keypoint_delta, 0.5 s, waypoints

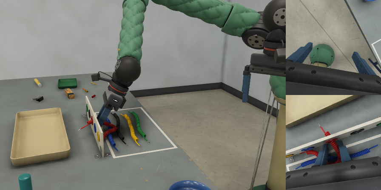R -150 415 937, -48 87 -9, -19 0 98, 28. L 320 248 683, 0 100 0, -85 0 53, 110. Camera 459, 0 32 95, 100 -1 0

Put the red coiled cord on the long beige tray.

R468429493560524509554523508 L500500500
